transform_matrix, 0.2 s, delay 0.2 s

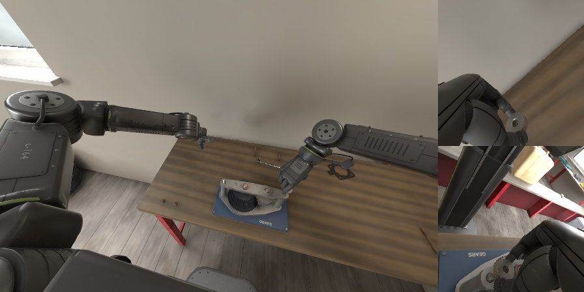R 417 -141 974, 0 0 -100, -75 66 0, 11, tips 13 23 104, 13 56 106, 6 37 56, -8 35 50, -18 34 45. L 564 196 948, 1 1 -100, -100 -4 -1, 11, tips 13 -24 104, 12 -56 105, 6 -38 53, -8 -35 48, -18 -35 43. Base. Camera 133 19 1423, 67 16 -72, 23 -97 0
right matrix: -0.665 -0.747 0.001 0.417 -0.747 0.665 -0.002 -0.141 0.001 -0.002 -1.000 0.974; gripper: 0.011; thumb: 0.013 0.023 0.104; index: 0.013 0.056 0.106; middle: 0.006 0.037 0.056; ring: -0.008 0.035 0.050; little: -0.018 0.034 0.045
left matrix: 0.038 -0.999 0.009 0.564 -0.999 -0.038 0.008 0.196 -0.008 -0.009 -1.000 0.948; gripper: 0.011; thumb: 0.013 -0.024 0.104; index: 0.012 -0.056 0.105; middle: 0.006 -0.038 0.053; ring: -0.008 -0.035 0.048; little: -0.018 -0.035 0.043
base: 0.000 0.000 0.000

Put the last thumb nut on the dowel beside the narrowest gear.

right matrix: -0.665 -0.747 0.002 0.417 -0.747 0.665 -0.002 -0.141 0.001 -0.002 -1.000 0.975; gripper: 0.000; thumb: 0.012 0.029 0.104; index: 0.014 0.050 0.104; middle: 0.006 0.038 0.055
left matrix: -0.105 -0.994 0.000 0.494 -0.994 0.105 -0.001 0.105 0.001 0.000 -1.000 0.968; gripper: 0.000; thumb: 0.014 -0.035 0.101; index: 0.014 -0.045 0.102; ring: -0.009 -0.034 0.048
